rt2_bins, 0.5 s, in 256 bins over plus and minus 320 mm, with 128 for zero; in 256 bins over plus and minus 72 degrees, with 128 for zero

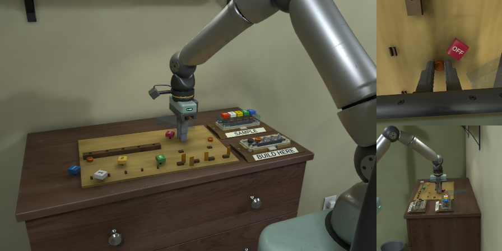R 551 210 25, 0 1 -100, 100 2 0, 16. Base. Camera -296 517 433, 86 -33 -38, -35 -94 2

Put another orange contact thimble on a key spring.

0 120 113 142 123 128 128 233 128 128 128
